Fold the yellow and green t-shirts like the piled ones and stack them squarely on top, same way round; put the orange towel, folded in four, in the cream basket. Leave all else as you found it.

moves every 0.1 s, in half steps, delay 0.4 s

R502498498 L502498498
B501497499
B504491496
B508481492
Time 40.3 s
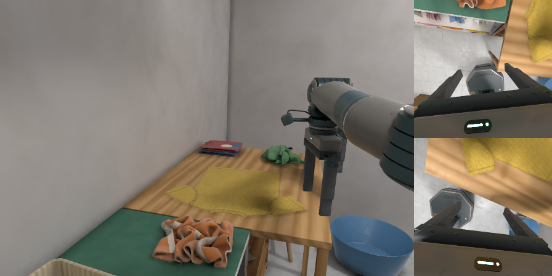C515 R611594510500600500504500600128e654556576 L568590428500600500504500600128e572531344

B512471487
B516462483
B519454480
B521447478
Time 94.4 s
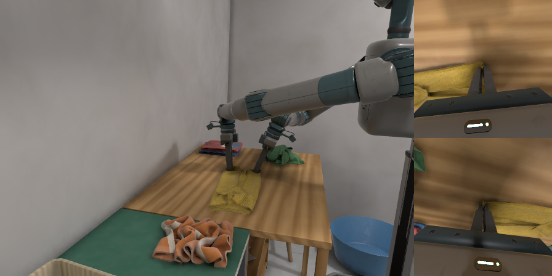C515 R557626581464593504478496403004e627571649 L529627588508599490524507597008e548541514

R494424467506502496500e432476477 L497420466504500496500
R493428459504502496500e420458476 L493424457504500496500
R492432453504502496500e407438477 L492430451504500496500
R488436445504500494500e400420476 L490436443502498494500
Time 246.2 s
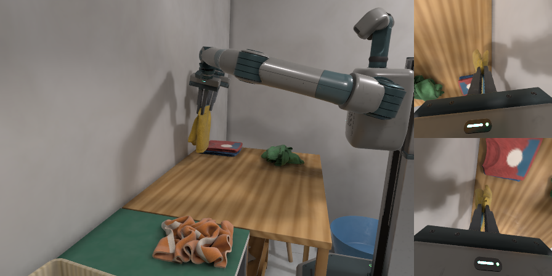C515 R505565637475596487594521473009e594525677 L495565608486596525405481523008e538509510

hold
hold
hold
hold
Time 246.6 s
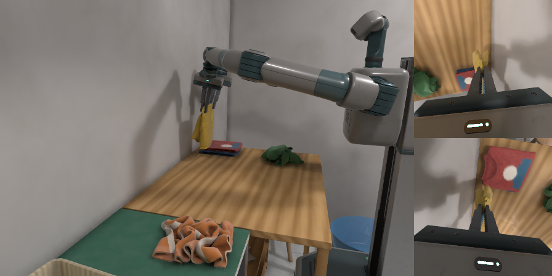C515 R508565649475596487594521473009e598524691 L498565620486596525405481523008e542509524

hold
hold
hold
hold
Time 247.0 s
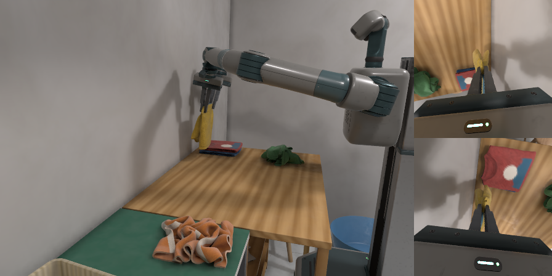C515 R507564648475596488594521473009e598524692 L498565620487596526405481523008e542509525

hold
hold
hold
hold
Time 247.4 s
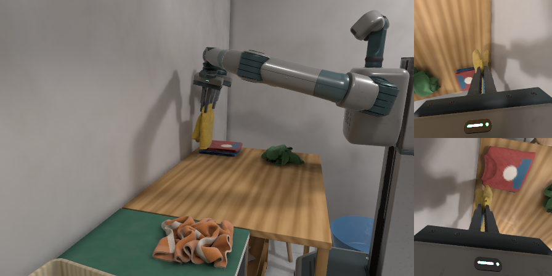C515 R508565648475596488594521473009e598525692 L498565620486596525405481523008e542509525

hold
hold
hold
hold
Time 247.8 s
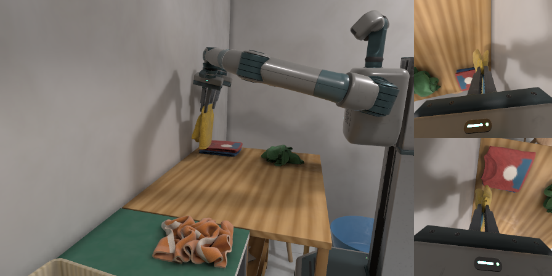C515 R508565648475596488594521473009e598525692 L498565620486596525405481523008e542509525

hold
R503498510 L503498510
R502498522500498502500 L504498522500498502500
R503498542502498504500 L507500541
R504500558502498504500 L508500557502496504500
R505500567502496504500 L509500565502496504500
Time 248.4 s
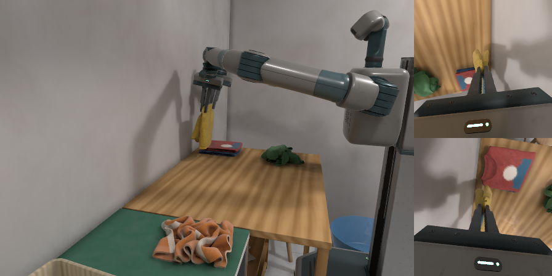C515 R508564648475596488594521473009e598525692 L498565620486596525405481523008e542509525

R505502569502496504500 L509502569502494506500
R505502571502496506500 L509502569
R505504569502496506500 L509504569504494506500
R505504571502496506500 L509504569
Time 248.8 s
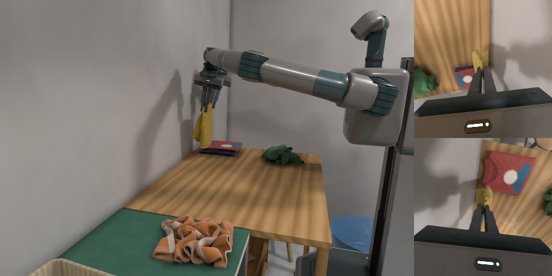C515 R508565654474596488594523474009e600525695 L498565625486596525404480522008e543509530

R503506568502496504500 L509506567504496506500
R503508568502496504500 L507508567502494504500
R503510568502496504500 L507510565502494506500
R505512569504496506500 L509514565502494506500
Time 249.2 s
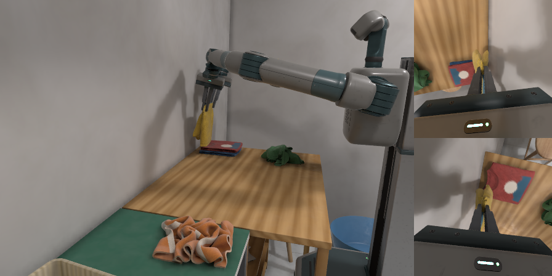C515 R508566665471595488594525477009e605526700 L499565637483595525404478519008e545509541

R505514567 L509514563
R504514554502498504500 L508514555502496504500
R503512542502498504500 L505510540502496504500
R502506524 L504506524
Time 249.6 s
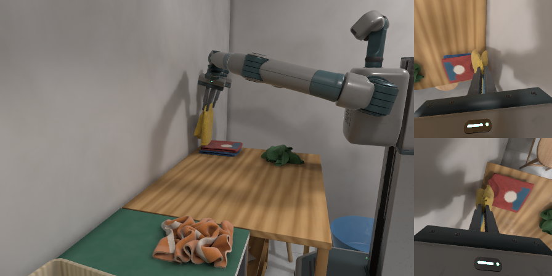C515 R508567676470594487594527479009e609528703 L500567648480595526404476516008e549511553

hold
hold
hold
hold
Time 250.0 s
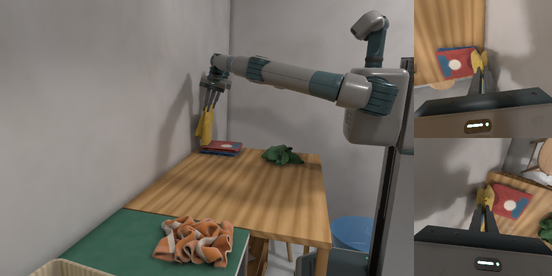C515 R509570687468594488594530481009e612529706 L501570658478594525405473514008e554513563

R502498500
hold
R502498498 L502498496
R504504496 L504506496
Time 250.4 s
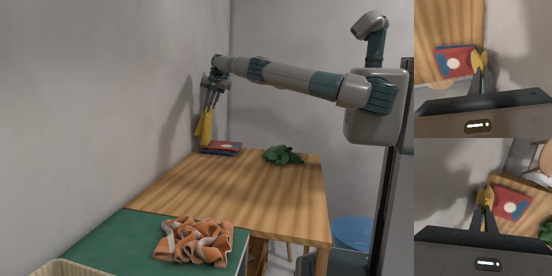C515 R509570688467594488593531481009e613530707 L501570659476594526405472513008e555513565

R506514496 L506516496
R510530497500498500500 L510532495502500500500
R514542497 L515542493
R521548494 L523548490
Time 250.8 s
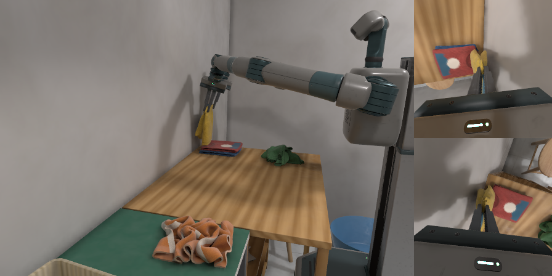C515 R509570688467594488593530481009e613530707 L502570660476594526405473513008e555513565

R527548490 L527548488
R535546487500500498500 L535546487500500498500
R539544485 L539546485
R539542485498500496500 L541544483500500496500
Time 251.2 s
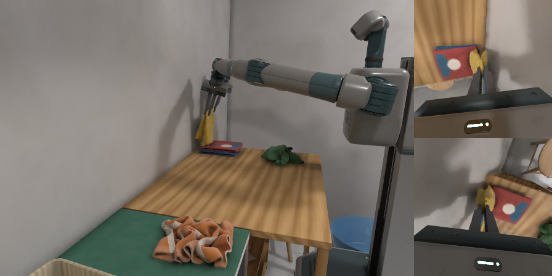C515 R510576688467594488594530482009e614532708 L503576659476594526405472513008e554515563

R541544485 L541544483
R541542485498498496500 L539544483498500496500
R541544485498498496500 L541546485498500494500
R539544485498498494500 L541546485498500494500
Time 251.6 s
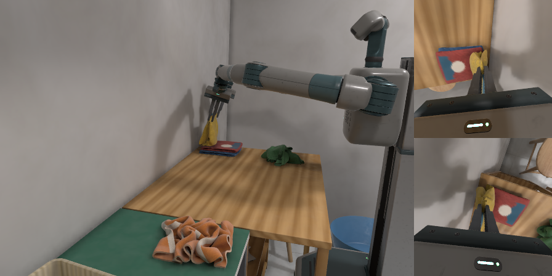C515 R515583687468594488594530482009e618537711 L508584658477594526405473513008e551518559

R539546485498500494500 L539546485498500494500
R539546485499500492500 L539544485498502494500
R541546485499500492500 L539544485499502492500
R541546485497498492500 L541546485497502490500
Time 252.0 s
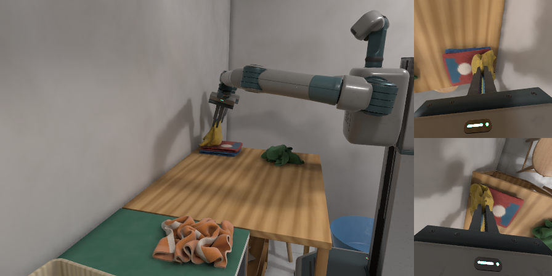C515 R521591685470595487594527482009e623541714 L514591656479594526404475513008e549521555

R541546485497498490500 L541546483497500488500
R541544485497498488500 L541546483497500486500
R543544485497498484500 L541546483497500486500
R537538487497498486500 L537540485497502486500
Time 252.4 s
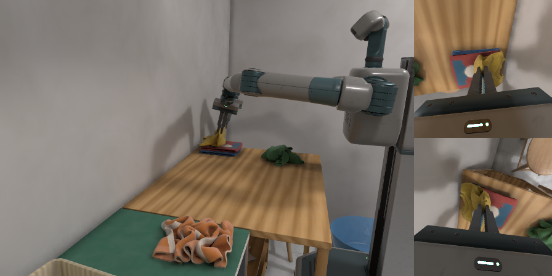C515 R528599683474596486595523481009e626544716 L521599654483595525403479514008e547525553

R531530488497498488500 L529530488497502488500
R521518494 L521518492
R512508495498500494500
hold
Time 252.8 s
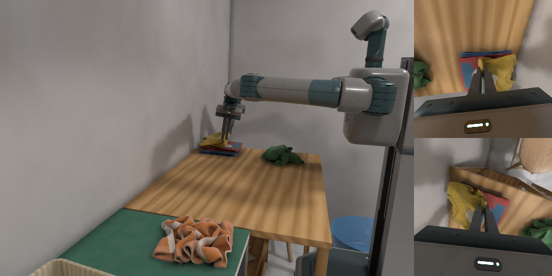C515 R534606681481597484597516482009e628547717 L527606652490597524402486515008e546529552

R502498496500500498500
hold
hold
hold
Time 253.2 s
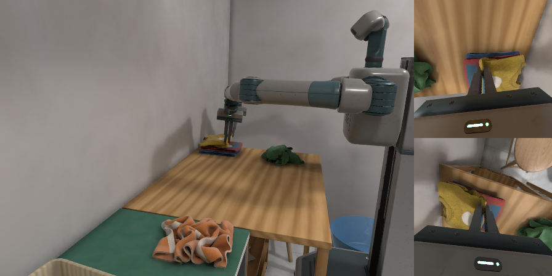C515 R537610680485597483598512482009e628549717 L530610651494597522402491516008e546532551

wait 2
R504502496500500496500 L504502496498500494500
R508504495499500490500 L508504495497502490500
R513508493497500484500 L513508493495504482500
R517512491494500477500 L517510491494504475500
R519512489494500473500 L517512491492504471500
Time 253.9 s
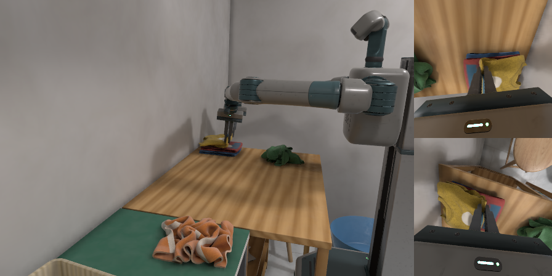C515 R537610680486597483598511482009e628549717 L530610651495597522402491516008e546532551

R521510492494498471500 L519510491492504471500
R519506491494498469500 L519506493492504469500
R519504493492498469500 L519506493492504471500
R515502493494498473500 L515504493492504473500
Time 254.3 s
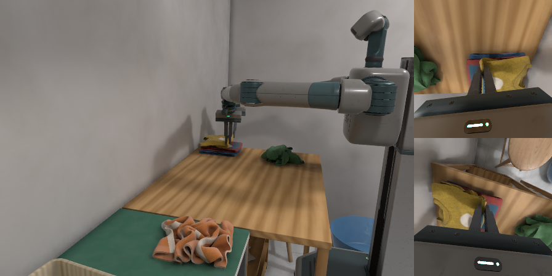C515 R539611679494598481598502482009e625549715 L532611650505598520402501518008e547535553

R512502495496498480500 L512502495494502479500
R508500495497498488500
L506498494498500494500
hold
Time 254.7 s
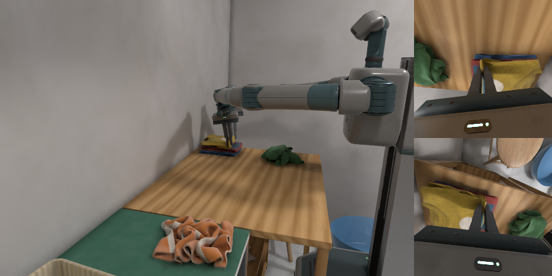C515 R542613678511597477597485483009e619549711 L534613649521597515404518520007e549539558

R502498498500500498500
R500498498
hold
hold
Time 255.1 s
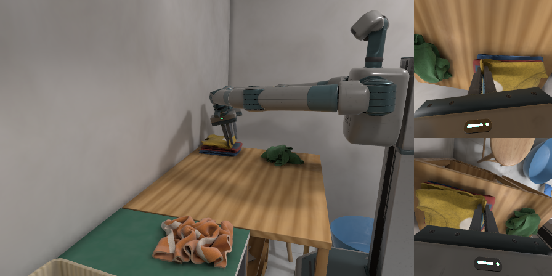C515 R543613678517595475596478485009e615549708 L535613649528595513405525520007e552541562

hold
L502498498
R506496496500500500527 L506498496500500500529
R516496495 L517496493
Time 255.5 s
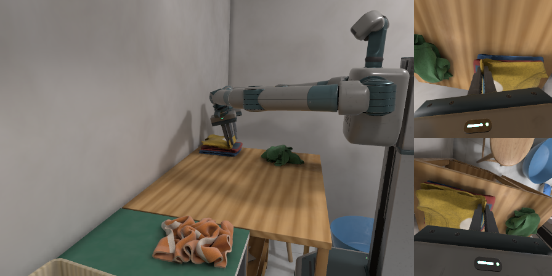C515 R543613677518595475596478484009e615549707 L535613649528595513405526520007e552541562

R529492490 L529494488502502502500
R541490485502500502500 L541490485502502504500
R550484482502500506500 L548484482504500506497
R552478482503500510500 L552476482503498508500
R547468484503502514500 L548468482505498512500
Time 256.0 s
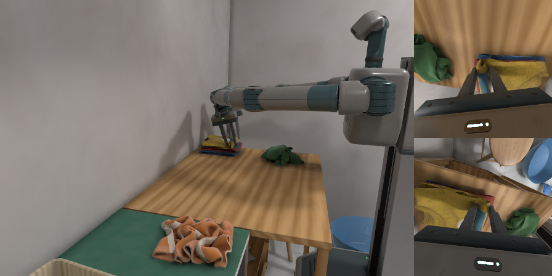C515 R544613677518595475596478484036e616549708 L536613649528595513405525520036e551541562

R539460485503502516500 L541460483505498516500
R529452488505502518500e529492520 L531452486505498518500e488450471
R519444491505502518500e538474525 L519446491504498520500
R508440495504502520500 L508440495505500518503
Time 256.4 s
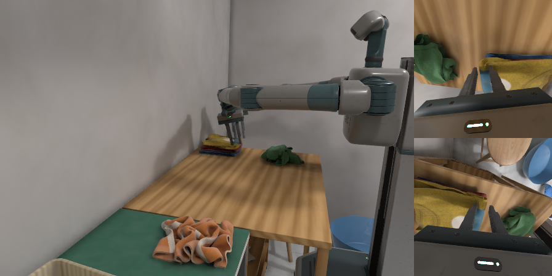C515 R551611675514596477597482484036e622549713 L543611646524596514404521520033e548539555

R502436498504504520500 L502438496505500518500
R500436498505504518500 L500436498505500516500
R498436498503504516500 L496436500505500516500
R498442498503504512500 L496442500505500512500
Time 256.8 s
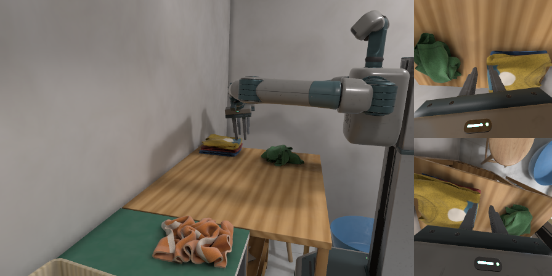C515 R555604673504598479598492483036e630547718 L548604645513598517402510519033e545531549

R498452500501502510500 L494452500503502510500
R498464500502502506500 L496466498
L498480498
hold
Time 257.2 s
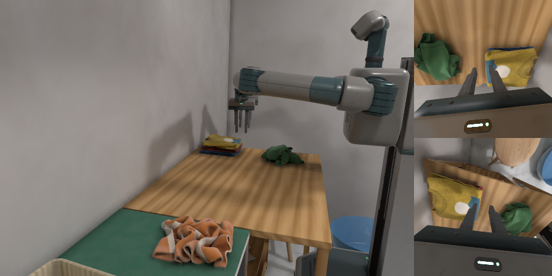C515 R555594674493598481598503480036e635542721 L547594645504598520402500519036e545523546

L500494498
hold
hold
R508496495502496500504 L507498486500506502503
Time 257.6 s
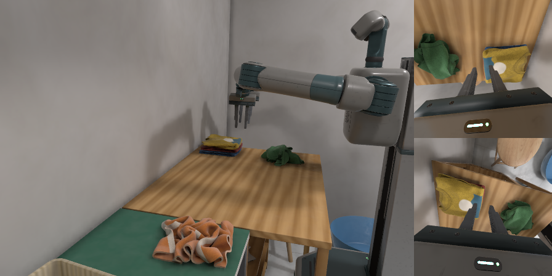C515 R554588674490598482598507479036e636540722 L547589645501598520402497520036e545518546

R515494493502490500500 L514498473500514504500
R527490490504484502500 L526498454497526508500
R535488487504478502500 L535498440495536508500
R541488483504472502500 L541498433493542510500
R543488483504470500500 L542498429493544508500
